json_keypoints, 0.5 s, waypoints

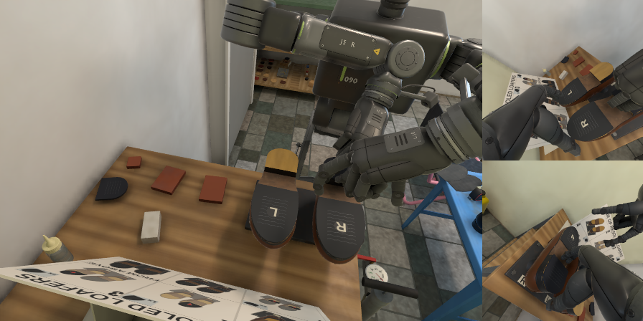R 413 -19 156, 3 -35 -94, 98 17 -4, 87, tips 15 -5 124, 23 98 125, 6 98 125, -10 40 65, -21 39 58. L 575 -2 243, 0 0 -100, -14 99 0, 96, tips 15 12 123, 24 -106 124, 6 -106 125, -10 -40 66, -21 -39 60. Base. Camera 907 -87 578, -68 -23 -70, -36 93 4
{"right": {"points": [409.8, 23.5, 268.7, 360.2, -27.8, 158.3, 466.0, -9.4, 154.5], "thumb": [15.3, -4.8, 124.1], "index": [23.4, 97.5, 125.3], "middle": [6.4, 97.9, 125.4], "ring": [-10.2, 40.1, 65.4], "little": [-21.2, 38.6, 58.0]}, "left": {"points": [574.5, -1.4, 363.1, 566.5, 55.9, 243.0, 582.7, -59.0, 243.2], "thumb": [14.9, 11.9, 123.1], "index": [24.0, -106.1, 124.1], "middle": [6.5, -106.4, 125.3], "ring": [-9.7, -40.3, 65.7], "little": [-21.3, -39.3, 59.7]}, "base": [0.0, 0.0, 0.000]}

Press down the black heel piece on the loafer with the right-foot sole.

{"right": {"points": [393.0, 17.9, 278.3, 320.0, -37.2, 183.7, 423.0, -20.4, 156.0], "thumb": [15.4, -4.7, 124.2], "index": [23.3, 97.7, 125.3], "middle": [6.3, 98.4, 125.4], "ring": [-10.3, 40.7, 65.2], "little": [-21.3, 38.6, 58.8]}, "left": {"points": [574.0, -1.4, 363.4, 566.0, 56.0, 243.3, 582.2, -58.9, 243.4], "thumb": [15.0, 11.4, 123.2], "index": [23.9, -106.4, 123.9], "middle": [6.6, -106.8, 125.4], "ring": [-9.8, -40.4, 65.4], "little": [-20.7, -39.4, 59.1]}, "base": [0.1, -0.1, -0.001]}
